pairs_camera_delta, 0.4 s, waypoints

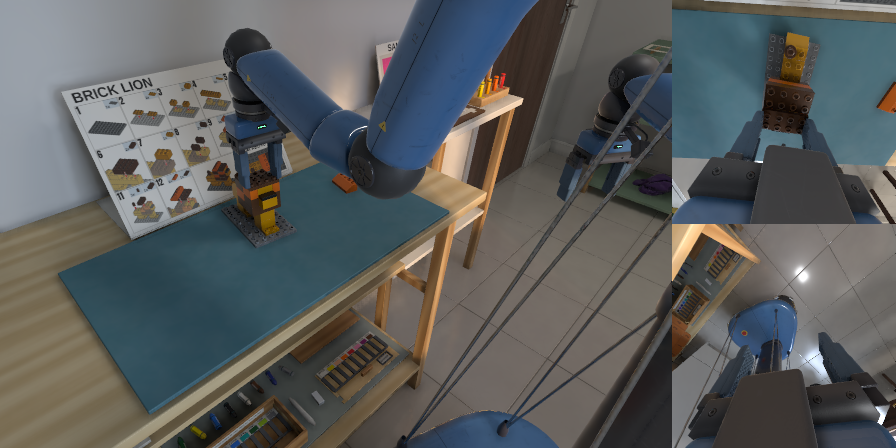R 503 -67 857, -2 81 58, 98 -11 18, 94. L -145 -93 821, -2 81 58, 80 -34 49, 56. Camera 539, 2 -81 -58

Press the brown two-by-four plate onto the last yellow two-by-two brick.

R: position x=-1 y=-1 z=+0 | L: position x=+0 y=-1 z=-1 rotation rx=-0.1 ry=+0.2 rz=-0.2 grip=+15
